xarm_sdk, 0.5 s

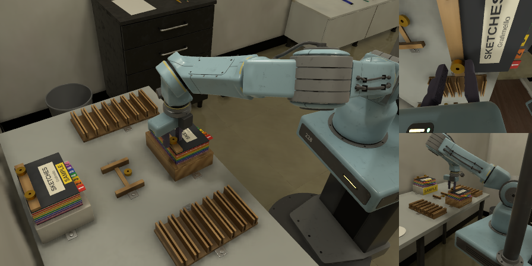R 571 -125 877, 0 0 -100, -94 -34 0, 31. Base. Camera 806 508 1507, -32 -67 -67, -92 39 5
arm.set_servo_cartesian([571.5, -125.5, 877.0, -180.0, 0.1, -70.4])
arm.set_gripper_position(360)
base.move(0.0, 0.0, 0.0)

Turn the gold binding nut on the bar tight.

arm.set_servo_cartesian([577.0, -135.6, 876.6, -180.0, 0.0, -21.6])
base.move(0.1, 0.0, 0.0)
